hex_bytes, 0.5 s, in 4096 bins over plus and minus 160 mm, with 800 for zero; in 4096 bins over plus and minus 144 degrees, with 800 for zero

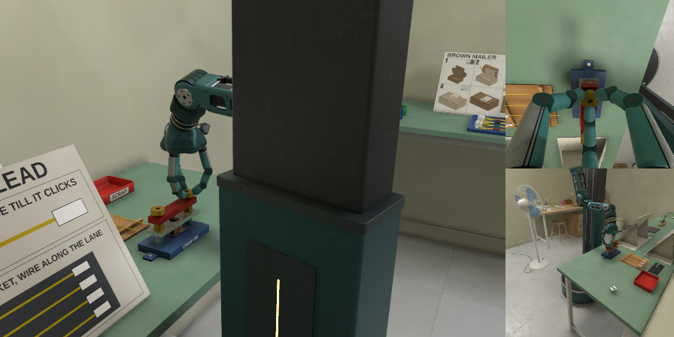R -145 410 1001, 4 100 -3, 57 -5 -82, 21, tips 0 -18 151, 15 9 151, -17 10 151. Base. Camera 514, 0 34 94, 100 -1 0

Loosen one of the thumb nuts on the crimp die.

80A7F47FD806805796C297F37DA8328268208467E081A84C800800800
